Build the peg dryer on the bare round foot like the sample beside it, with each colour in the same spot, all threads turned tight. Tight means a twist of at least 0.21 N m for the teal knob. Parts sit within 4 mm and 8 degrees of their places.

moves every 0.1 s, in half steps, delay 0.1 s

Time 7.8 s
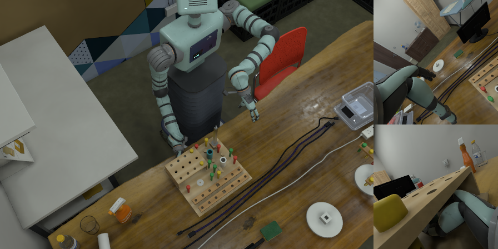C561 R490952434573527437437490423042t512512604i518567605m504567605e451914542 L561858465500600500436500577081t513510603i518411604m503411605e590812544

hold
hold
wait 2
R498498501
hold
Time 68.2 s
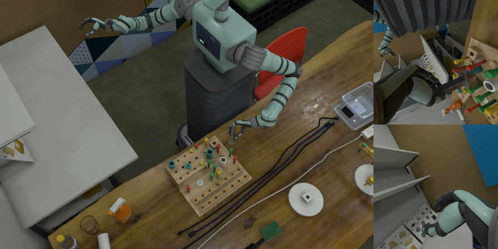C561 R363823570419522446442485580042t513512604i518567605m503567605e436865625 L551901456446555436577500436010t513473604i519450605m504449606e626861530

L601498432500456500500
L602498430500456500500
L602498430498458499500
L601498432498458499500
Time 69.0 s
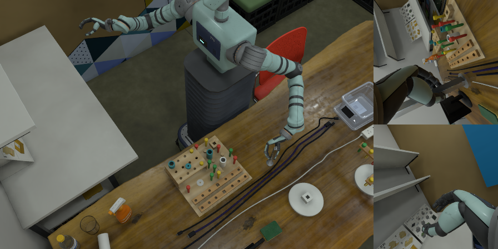C561 R363823570419522446442485580042t513512604i518567605m503567605e436865625 L596900425493554416600501493010t513473604i519450605m504449606e626861529

L600498429499456498500e512496458
L602498430499456498500e512496453
L602498430500458500500e511492447
L597500430500458500500
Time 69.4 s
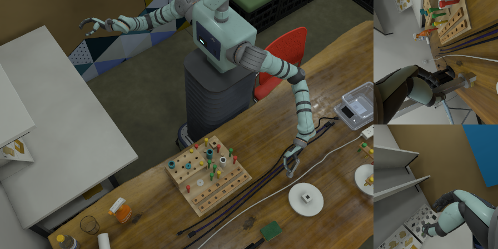C561 R363823569419522446442485580042t513512604i518567605m503567605e436865625 L618901409520554418597500523010t513473604i519450605m504449606e628861519

L586514440501458498500
L571530448499462498500
L552554463499476498500
L533572480t503479492m500509496
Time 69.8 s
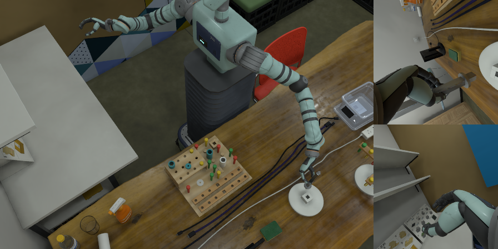C561 R363823569419522446442485580042t513512604i518567605m503567605e436865625 L638904395542554427587501550010t513473604i519450605m504449606e628861507

L514570494
L502556501
L497532503
hold
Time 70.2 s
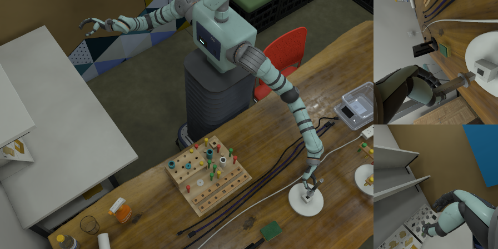C561 R363823569419523446442485580042t513512604i518567605m503567605e436865625 L642918392545554429585500553010t514473604i519450605m504450605e618871499

hold
hold
hold
hold
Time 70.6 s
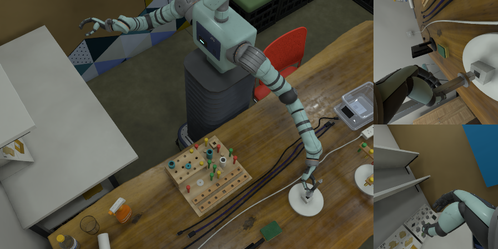C561 R363823569419522446442485580042t513512604i518567605m503567605e436865625 L642920392545554429584500554010t514473604i519450605m504450605e617872499

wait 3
L500504500501498498500
L501512498
L501510498
L498502499498500499500
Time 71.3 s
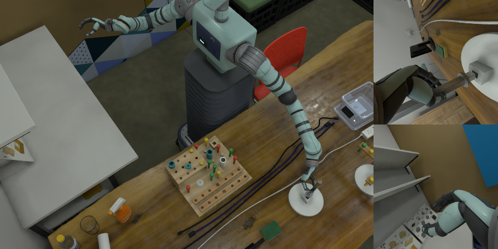C561 R363823569419522446442485580042t513512604i518567605m503567605e436865625 L642922392546554429584499554010t514473604i519450605m504450605e616872498

hold
hold
hold
hold
L500496500501500498500
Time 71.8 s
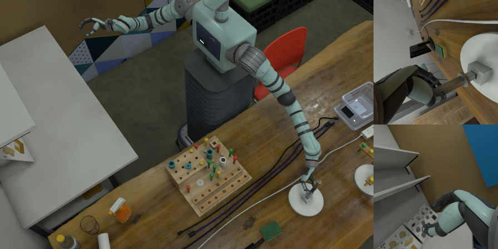C561 R363823569419523446442485580042t513512604i518567605m503567605e436865625 L642922392546553429584499554010t514473604i519450605m504450605e615873497

L500498500
L499504502
L499508502500502500500
L499504502
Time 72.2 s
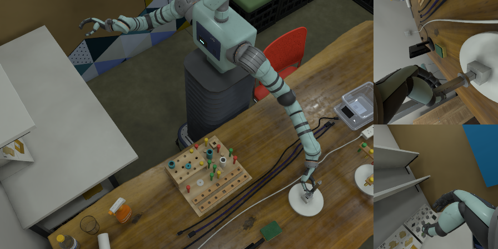C561 R363823569419523446442485580042t513512604i518567605m503567605e436865625 L642923392547553429584499554010t514473604i519450605m504450605e615874497

L499502502
hold
hold
L500494500
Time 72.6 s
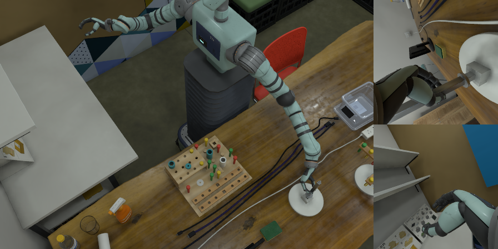C561 R363823570419523446442485580042t513512604i518567605m503567605e436865625 L642923392546553429584498554010t514473604i519450605m504450605e614874496

L499488502
L499488502
hold
hold
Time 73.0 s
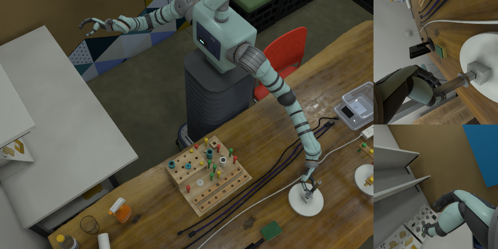C561 R363823569419523446442485580042t513512604i518567605m503567605e436865625 L642922392546553429584498554010t514473604i519450605m504450605e616873497

hold
hold
L500496500
L501498498498498499500
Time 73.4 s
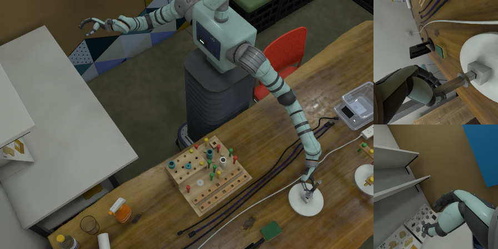C561 R363823569419523446442485580042t513512604i518567605m503567605e436865625 L642922392546553429584498554010t514473604i519450605m504450605e616873498

L498504499
L498510501
L498506501
hold
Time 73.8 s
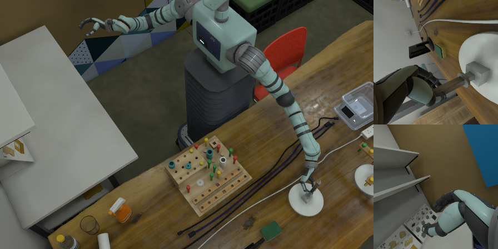C561 R363823569419523446442485580042t513512604i518567605m503567605e436865625 L642924392547552429584499554010t514473604i519450605m504450605e614874497

hold
L501506502500504500500
L501516502500508500500
L500520500500510500500t501478491i498513495
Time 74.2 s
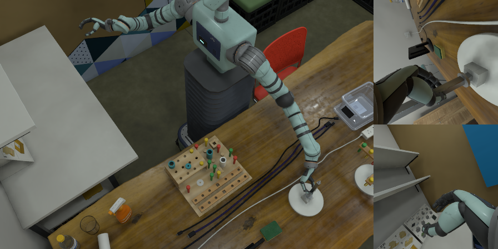C561 R363823569419522446442485580042t513512604i518567605m503567605e436865625 L642926392545552428585499553010t515473604i519450605m504450605e613875496

L500518500500508500500
L499508502
L499500502
hold
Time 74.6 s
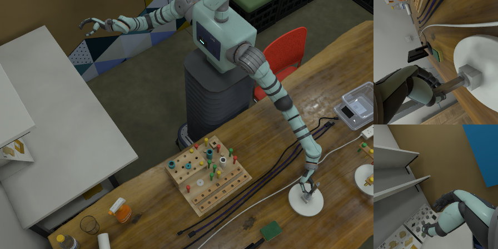C561 R363823569419523446442485580042t513512604i518567605m503567605e436865625 L642929392542552426587499549010t514473604i518450605m504450605e611875491

hold
Lt501484494i499510496m500507497
Lt500494499i500504499m500502499
Lt500501500i500499500m500499500
Lt500501500
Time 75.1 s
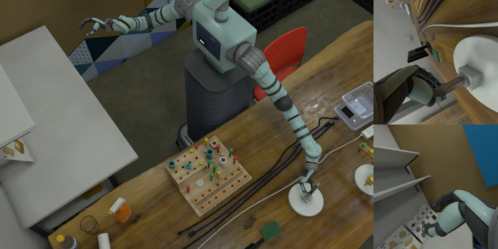C561 R363823569419523446442485580042t513512604i518567605m503567605e436865625 L642929392542552426587499549011t514473605i518449605m504450605e611875491

Lt500501500i500498500m500498500
Lt500502500i500498500m500498500
Lt500505500i500494500m500494500
Lt499510500i500489500m500489500
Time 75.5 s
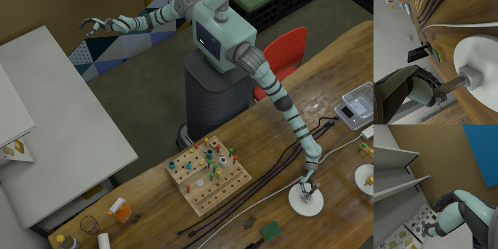C561 R363823569419523446442485580042t513512604i518567605m503567605e436865625 L642929392542552426587499549016t514476605i518447605m504448606e611875491

Lt499514500i500485500m500487500
Lm500488500
hold
Lt500502500
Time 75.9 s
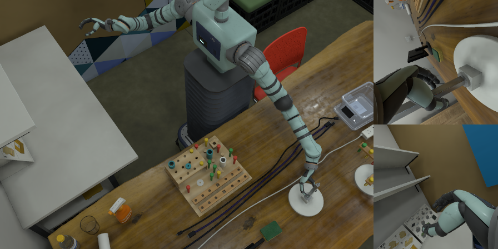C561 R363823569419523446442485580042t513512604i518567605m503567605e436865625 L642929392542552426587499549041t513488605i518433605m504435606e611875491

Li499500500
hold
L499494504
L488482521
L471472542502500501500
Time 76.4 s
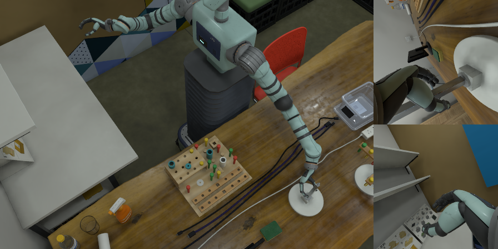C561 R363823569419523446442485580042t513512604i518567605m503567605e436865625 L642929392542552426587499549046t513490605i517432605m504431606e611875492

L448472549510492509500e539482586
L428480546518484518500
L419488543520482523500e564438546
L420494537519484522500e523478536
